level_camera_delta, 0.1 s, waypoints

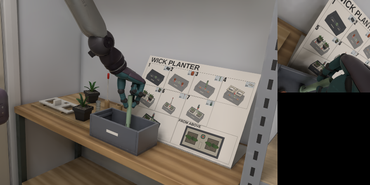R -10 284 892, 6 100 -3, 79 -3 61, 7, tips 15 33 124, 23 55 125, 7 56 126, -10 43 56, -22 41 51. Base. Camera 410, 2 26 96, 100 -7 0

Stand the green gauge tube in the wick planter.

R500513500500500500493t499512496i500495498m499492496r500500500l500500500 B500500500
